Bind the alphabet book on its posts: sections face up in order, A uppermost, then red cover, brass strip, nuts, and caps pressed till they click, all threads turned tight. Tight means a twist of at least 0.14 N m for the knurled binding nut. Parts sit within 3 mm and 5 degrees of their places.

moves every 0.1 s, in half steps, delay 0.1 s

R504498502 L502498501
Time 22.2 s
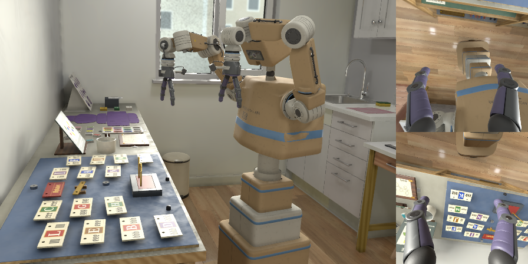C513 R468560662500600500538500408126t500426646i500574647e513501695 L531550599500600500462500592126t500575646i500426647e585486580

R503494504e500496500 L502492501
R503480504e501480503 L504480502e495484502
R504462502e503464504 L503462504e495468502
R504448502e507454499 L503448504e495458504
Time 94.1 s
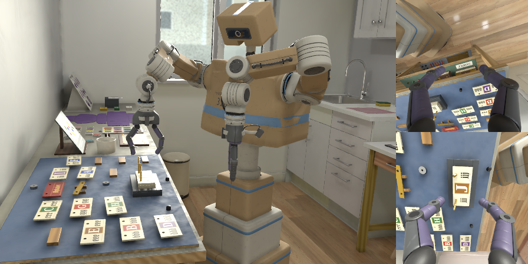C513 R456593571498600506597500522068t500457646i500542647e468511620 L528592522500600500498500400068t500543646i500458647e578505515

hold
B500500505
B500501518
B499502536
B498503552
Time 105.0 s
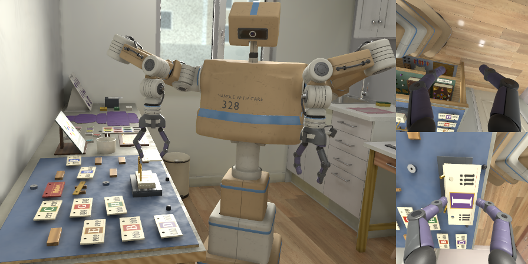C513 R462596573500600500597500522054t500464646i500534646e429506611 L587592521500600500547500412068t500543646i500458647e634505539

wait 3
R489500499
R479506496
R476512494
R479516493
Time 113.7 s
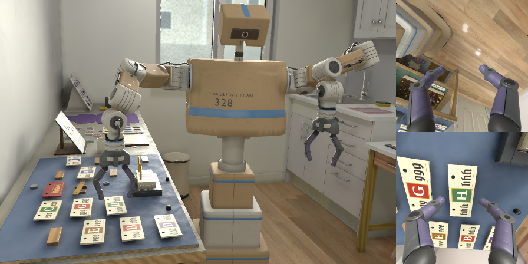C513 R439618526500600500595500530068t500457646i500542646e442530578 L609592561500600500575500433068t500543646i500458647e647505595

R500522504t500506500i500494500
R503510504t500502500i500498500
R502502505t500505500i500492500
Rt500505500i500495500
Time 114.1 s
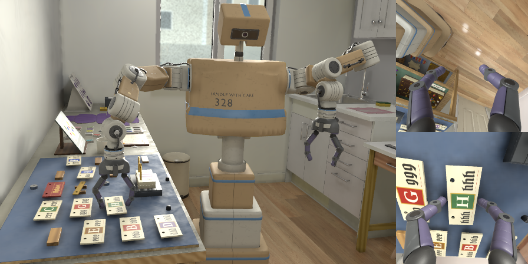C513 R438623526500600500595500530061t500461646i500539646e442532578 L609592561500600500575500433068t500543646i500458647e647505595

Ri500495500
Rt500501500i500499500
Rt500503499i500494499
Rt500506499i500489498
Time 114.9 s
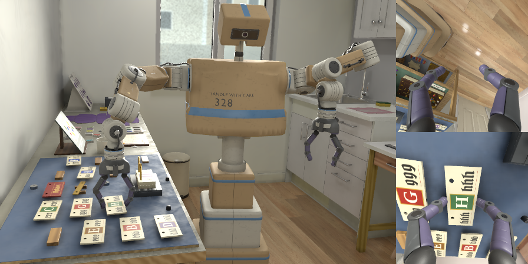C513 R438622526500600500595500530054t500464646i500534646e441531578 L609592561500600500575500433068t500543646i500458647e647505595

R510436523502502501500
R521416542
R530410560500502500500
R533412571500504500500e452442545
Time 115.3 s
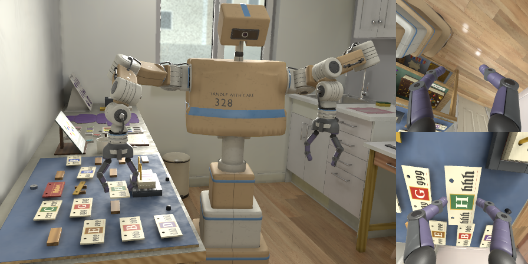C513 R442607533500600499596500529054t500464646i500534647e433520585 L609592561500600500575500433068t500543646i500458647e647505595

R538426583502504501500e460442547
R545442593503504499500e468448544
R549462602503506499500e472460542
R549482606e474484534
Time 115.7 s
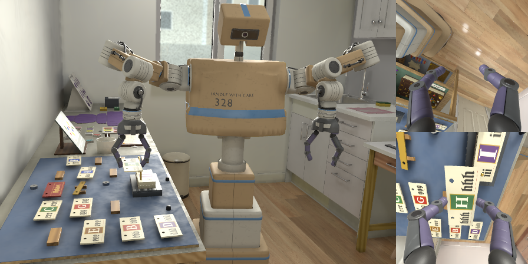C513 R451595551499600499597501526054t500464646i500534647e424510595 L609592561500600500575500433068t500543646i500458647e647505595

R549496606503504499500e478498525
R546504598503504499500e485500517
R538506576503504499500
R524504553
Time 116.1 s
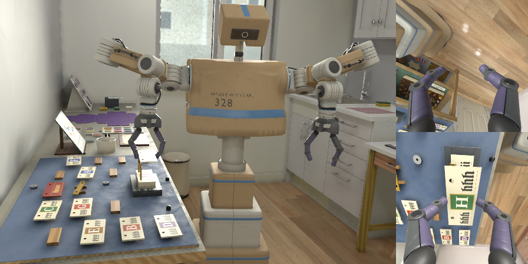C513 R460595570499600499597501523054t500464646i500534647e420509600 L609592561500600500575500433068t500543646i500458647e647505595

R513500527
R505498512
R502498505503500499500
hold
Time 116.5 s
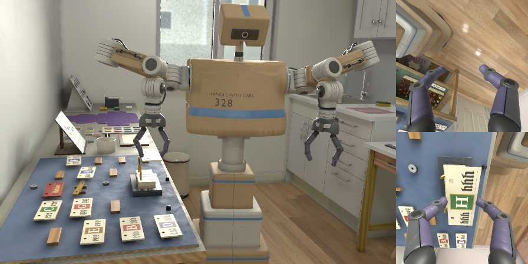C513 R462596573499600500597501522054t500464646i500534647e420509600 L609592561500600500575500433068t500543646i500458647e647505595

R501496503
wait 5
R500498500
hold
hold
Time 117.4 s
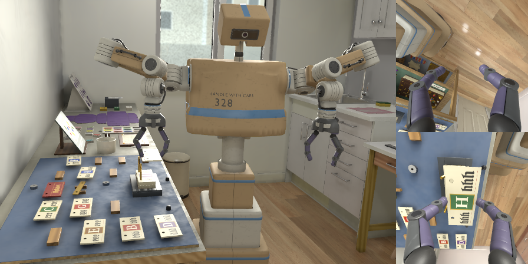C513 R461596573500600501597500522054t500464646i500534647e420509600 L609592561500600500575500433068t500543646i500458647e647505595

hold
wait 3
R490502502498502499500
R480508499
R474514498497500501500
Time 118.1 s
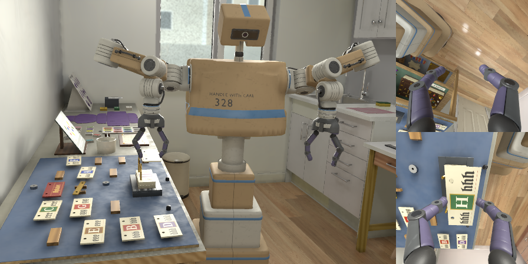C513 R459597572500600500598500522054t500464646i500534647e418511602 L609592561500600500575500433068t500543646i500458647e647505595

R478516500496500500500
R487518503
R496514503
R502506501
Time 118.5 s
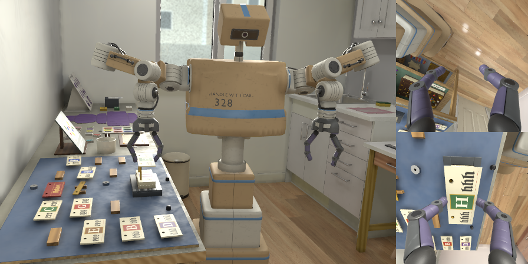C513 R456601572500600498598500522054t500464646i500534647e416514603 L609592561500600500575500433068t500543646i500458647e647505595

R502500501
hold
hold
R501510503
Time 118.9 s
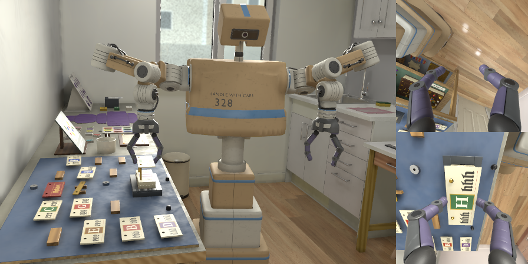C513 R456601572500600498598500522054t500464646i500534647e416514603 L609592561500600500575500433068t500543646i500458647e647505595

R501524503
R501538503
R501546503
R502540501
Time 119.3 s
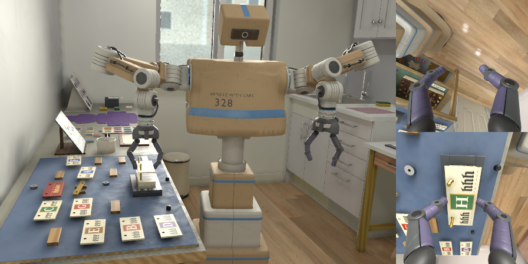C513 R456609572500600498598500522054t500464646i500534647e416518601 L609592561500600500575500433068t500543646i500458647e647505595

R501530503t500505500i500492499
R503516504t500502500i500497500
Rt500499500i500501500
R502498501t500497500i500503500
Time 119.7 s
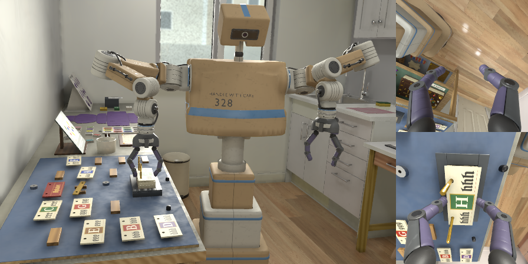C513 R456614572500600498598500522055t500463646i500535647e416521600 L609592561500600500575500433068t500543646i500458647e647505595

Rt500495500i500505500
Rt500494500i500507500
Rt500497500
Ri500503500
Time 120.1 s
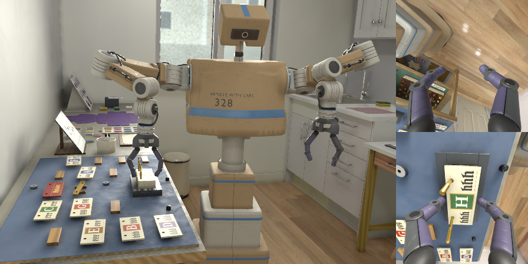C513 R456614572500600498598500522067t500457646i500541647e416521600 L609592561500600500575500433068t500543646i500458647e647505595

R501494503
R501482503
R501464503e502476505
R502434501
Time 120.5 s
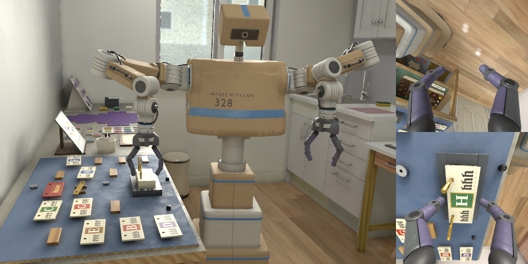C513 R456611572500600498598500522068t500457646i500542647e416518601 L609592561500600500575500433068t500543646i500458647e647505595

R497412496
R479416476498500499500
R458438451496500500500
R444470430496500500500
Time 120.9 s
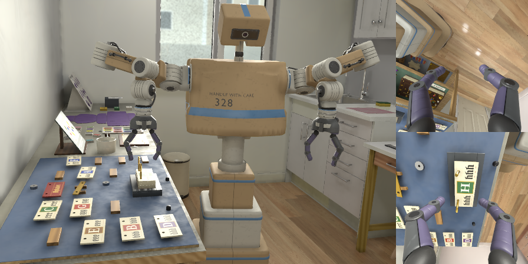C513 R452595566501600496598500522068t500457646i500542647e415512605 L609592561500600500575500433068t500543646i500458647e647505595

R438496423496500500500
R437520422494502499500
R437534422491502500500e511514479
R437540425490500502500
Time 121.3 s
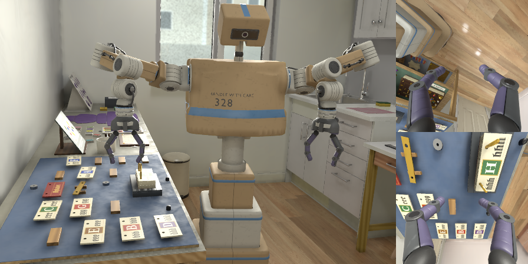C513 R438598550503600493598499521068t500457646i500542647e416514602 L609592561500600500575500433068t500543646i500458647e647505595

R436540424490500502500
R437540425491500500500e523538460
R438540423491502500500e531546453
R439540426491502500500e541552447
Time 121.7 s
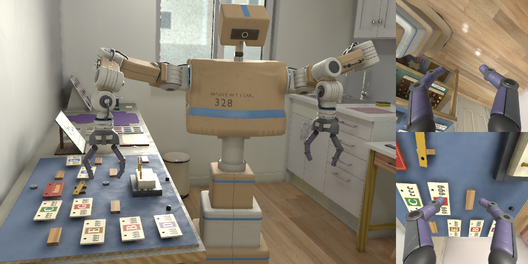C513 R425607533503599488598499520068t500457646i500542647e421521594 L609592561500600500575500433068t500543646i500458647e647505595

R444538433491500500500e552552443
R457530449493500501500e556544448
R472518467495500502500e551538461
R488506485
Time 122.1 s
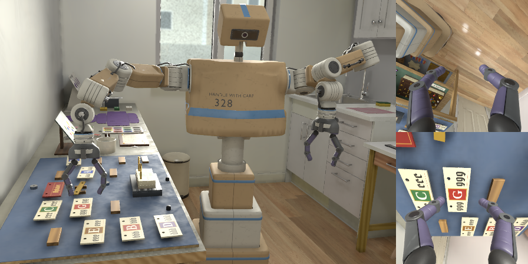C513 R415613522504599484598499520068t500457646i500542647e431530584 L609592561500600500575500433068t500543646i500458647e647505595

hold
hold
hold
hold
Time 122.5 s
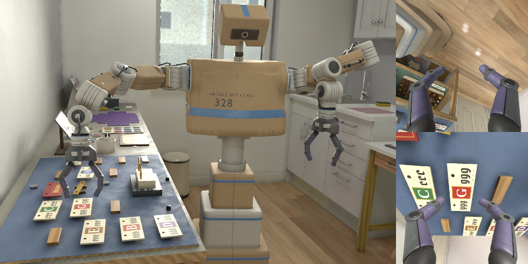C513 R414614521504599483598500520068t500457646i500542647e432531584 L609592561500600500575500433068t500543646i500458647e647505595

R504496505
R506496505
hold
R504496506
hold
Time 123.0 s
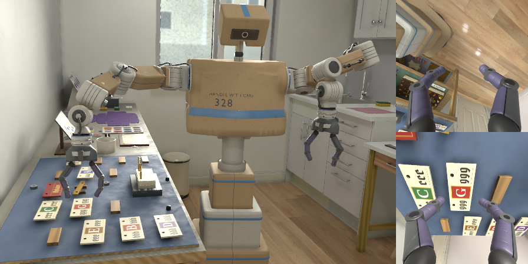C513 R415614521504599483598500520068t500457646i500542647e432531584 L609592561500600500575500433068t500543646i500458647e647505595

hold
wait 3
R502504505
R500516504
R500530504497500501500
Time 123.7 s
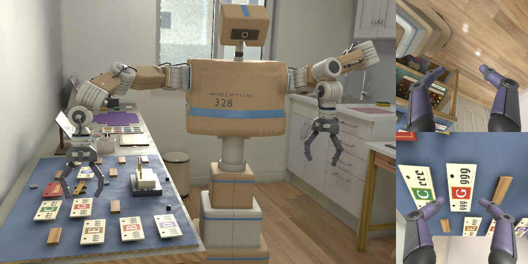C513 R414615521504599484598500520068t500457646i500542647e432532584 L609592561500600500575500433068t500543646i500458647e647505595

R501538503497498501500
R501532503
R503518499t500506500i500494500
R504508500t500502500i500498500
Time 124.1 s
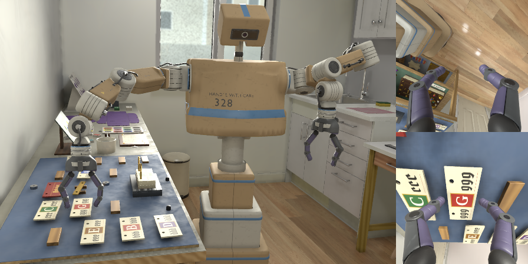C513 R414623521504598483598500521066t500459646i500541647e433537583 L609592561500600500575500433068t500543646i500458647e647505595

R503502504t500505499i500492499
Rt500505500i500495500
Ri500495500
R504496505t500500501i500499500
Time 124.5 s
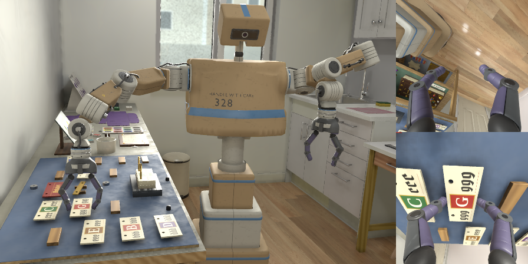C513 R414623520504598483598500521056t500463646i500536647e434537583 L609592561500600500575500433068t500543646i500458647e647505595

Rt500503499i500494499
Rt500507499i500489498
hold
R502494505t500507499i500489498
R504482506t500507499
R506468510
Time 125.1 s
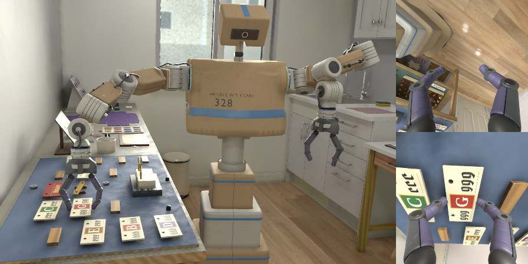C513 R414622520504598483598500521054t500464646i500534646e433537583 L609592561500600500575500433068t500543646i500458647e647505595

R519452523
R536440543
R551438562
R560448571
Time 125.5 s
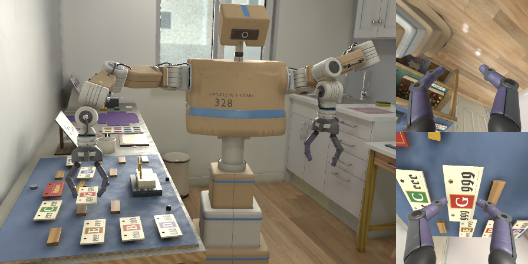C513 R421612527503598482598501521054t500464646i500534646e421528593 L609592561500600500575500433068t500543646i500458647e647505595

R565454574
R567456575e470478541
R566456577e477474536
R566456577e489468526
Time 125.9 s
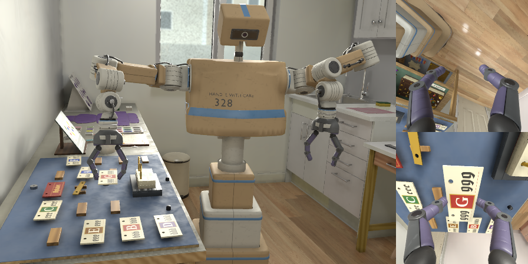C513 R434603542503598481598501521054t500464646i500534646e413523604 L609592561500600500575500433068t500543646i500458647e647505595

R566456577e493468521
R564460576e497464519
R566468577504498497500e504470509
R569478580
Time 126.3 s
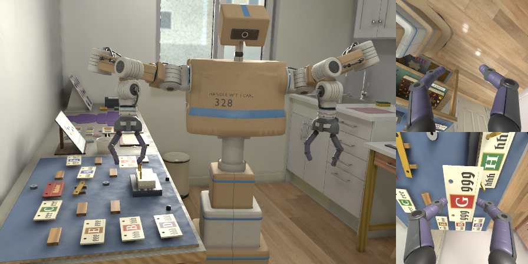C513 R448595557503598481598501522054t500464646i500534646e411517609 L609592561500600500575500433068t500543646i500458647e647505595

R567492579
R564504573
R549510557504500500500
R533508537
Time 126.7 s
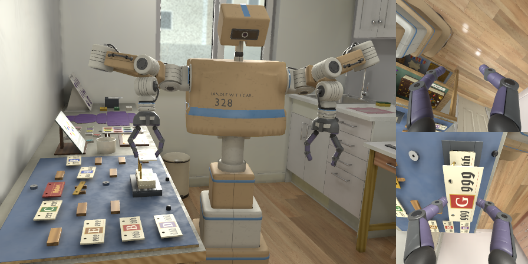C513 R460595571503598482598501522054t500464646i500534646e412515607 L609592561500600500575500433068t500543646i500458647e647505595

R517502520
hold
hold
R501498503
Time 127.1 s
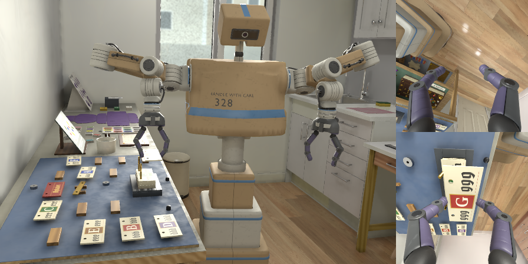C513 R462596573503599483598500522054t500464646i500534646e413514606 L609592561500600500575500433068t500543646i500458647e647505595

hold
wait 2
R500498500
hold
hold
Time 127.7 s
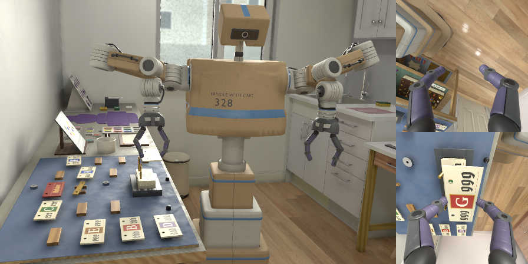C513 R462596573504599483598500522054t500464646i500534646e413514606 L609592561500600500575500433068t500543646i500458647e647505595

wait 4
R488502501
R479506498
R475512496
R477516497
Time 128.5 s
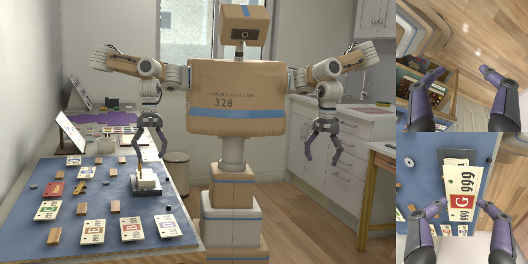C513 R459597572504599483598500522054t500464646i500534646e411517609 L609592561500600500575500433068t500543646i500458647e647505595

R487516498
R497514501
R502508501
hold
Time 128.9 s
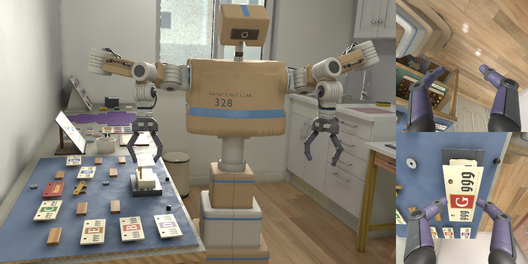C513 R456601572504599484598500522054t500464646i500534646e410519609 L609592561500600500575500433068t500543646i500458647e647505595

hold
hold
R501508503
R501520503
R501536503
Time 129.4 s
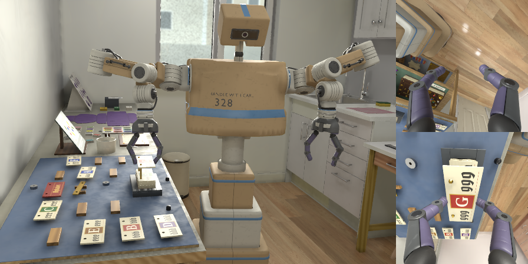C513 R456603572503599484598500522054t500464646i500534646e410520609 L609592561500600500575500433068t500543646i500458647e647505595

R501544503e504514488
R502536501
R502524501t500506499i500492499
R503512504t500502500i500497500
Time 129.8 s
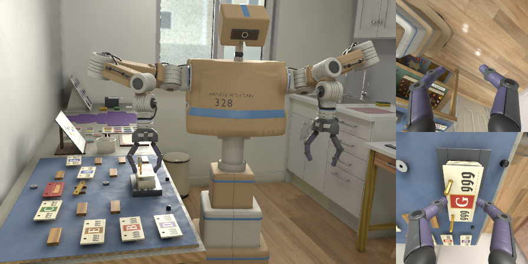C513 R456611572503599484598500522054t500464646i500534646e411523607 L609592561500600500575500433068t500543646i500458647e647505595

R501504503t500499500i500501500
R501500503t500497500i500503500
Rt500495500i500505500
Rt500494500i500507500
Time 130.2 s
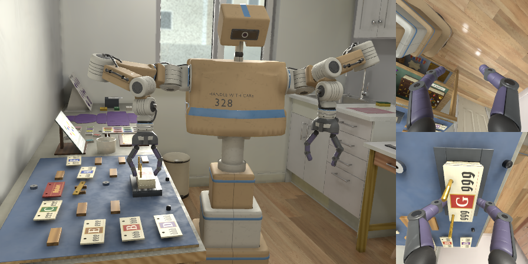C513 R456613572503599483598500522058t500462646i500536646e411524607 L609592561500600500575500433068t500543646i500458647e647505595

Rt500496500i500505500
hold
R501494503
R501486503
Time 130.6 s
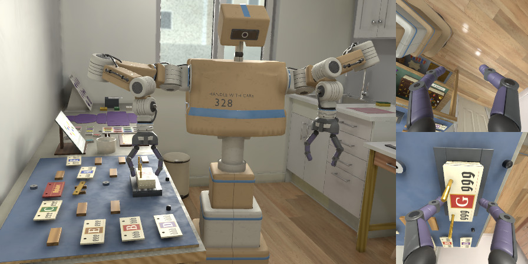C513 R456613572503599483598500522068t500457646i500542646e411524607 L609592561500600500575500433068t500543646i500458647e647505595

R501474503
R504454502
R504434502
R501426503
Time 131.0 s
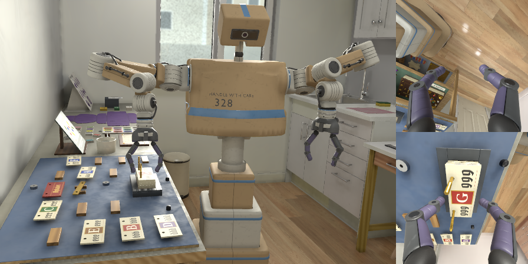C513 R456606572504599483598500522068t500457646i500542646e410520609 L609592561500600500575500433068t500543646i500458647e647505595

R501428503
R501444503e505468507
R502462501e504472505
R502482501
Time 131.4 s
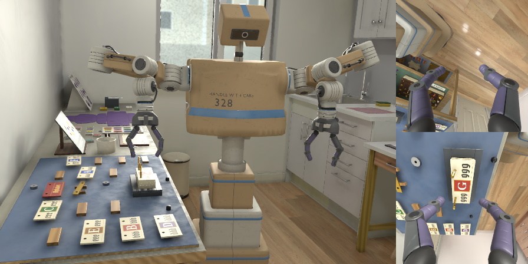C513 R456593572504598483598500522068t500457646i500542646e410514612 L609592561500600500575500433068t500543646i500458647e647505595

hold
hold
hold
B502502493
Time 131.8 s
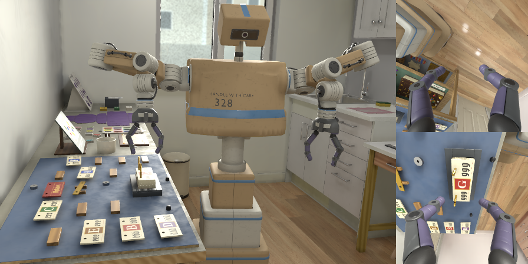C513 R456592572504599483598500522068t500457646i500542646e410514611 L609592561500600500575500433068t500543646i500458647e647505595

B507506481
B512510468
B517514455
B521517444
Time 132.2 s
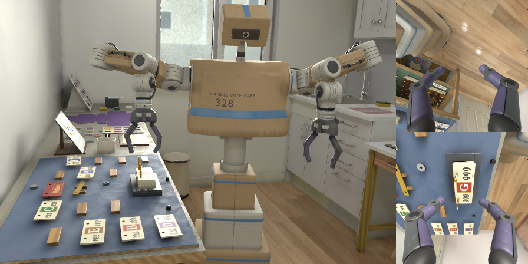C513 R453592575502599483599500513068t500457646i500542646e411514618 L605592551500600500569500427068t500543646i500458647e646505582

B525519435
B528521427
B529522424
B530523422
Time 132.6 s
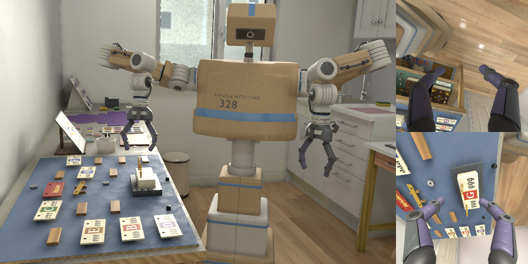C513 R448592584499599483600500493068t500457646i500542646e415514635 L591592530500600500552500415068t500543646i500458647e637505551

B529522424
B527521428
B525520434
B521517443
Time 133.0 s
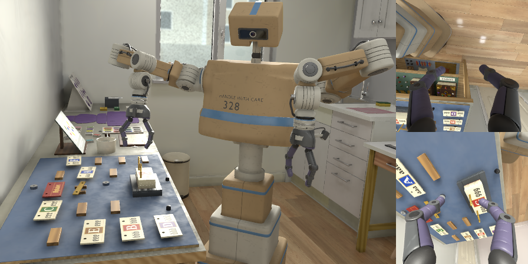C513 R444592594495599484596500472068t500457646i500542646e423514651 L573593511500600500533500406068t500543646i500458647e623505522

B518514452
B513510466
B508507479
hold
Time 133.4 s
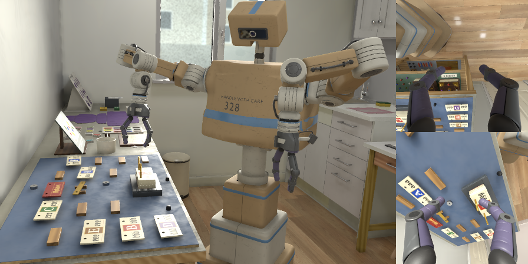C513 R443592599493599484592500462068t500457646i500542646e429514658 L562593502500600500523500403068t500543646i500458647e613505508

hold
hold
hold
hold
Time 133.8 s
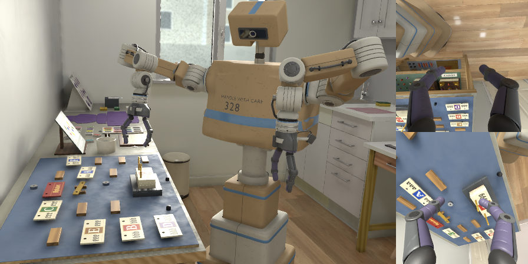C513 R443592600493599484592500462068t500457646i500542646e429514658 L562592503500600500522500403068t500543646i500458647e613505508

hold
hold
R491500509500496500500
R475506514502492501500
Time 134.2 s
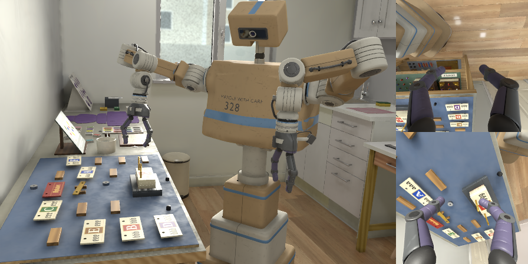C513 R442593600493599484593500463068t500457646i500542646e429515659 L562592502500600500523500403068t500543646i500458647e613505508

R449512525504486502500
R430518536506482501500
R416522545506478501500
R414522546508476502500
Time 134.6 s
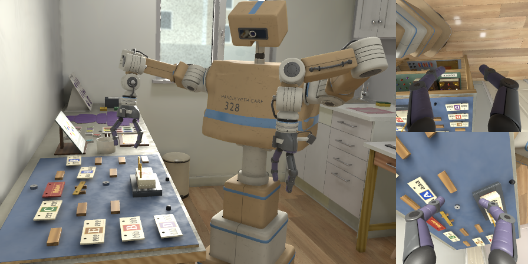C513 R428597607496599487597501475068t500457646i500542646e429522667 L562592502500600500523500403068t500543646i500458647e613505508

R412522545507476504500
R412524545507476504500
R409524545507476504500
R412522545508476502500e497498492
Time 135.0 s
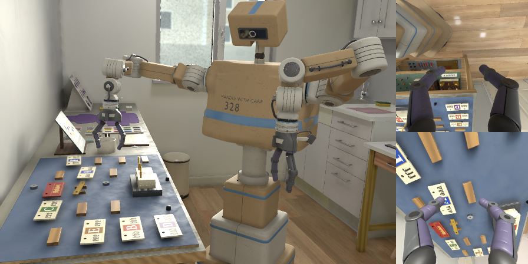C513 R410602616497600491600502492068t500457646i500542646e429526671 L562592503500600500523500403068t500543646i500458647e613505508

R412522545506474501500e496492482
R413520543505476503500e493492470
R410522544507476504500e491492457
R411522542508476502500e488498440
